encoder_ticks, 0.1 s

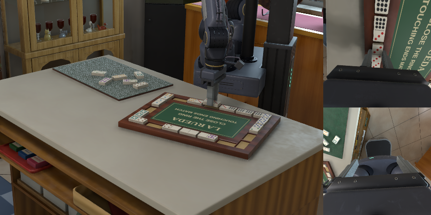R joints -52 16 -2 91 -12 89 52, 308 3 316, 0 0 -100, 0 -100 0, 110. L joints 74 6 -35 121 17 36 52, -21 511 41, 0 0 -100, 13 99 0, 27. Torso joints 482. Base. Camera -447 2178 713, 32 -87 -38, -93 -35 3
1453,2229,2026,3078,1911,3064,2641,110,2893,2119,1655,3420,2240,2461,2642,27,482,0,0,2048

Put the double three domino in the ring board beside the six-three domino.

1453,2229,2026,3078,1911,3064,2641,110,2898,2132,1658,3423,2259,2447,2626,15,482,0,0,2048
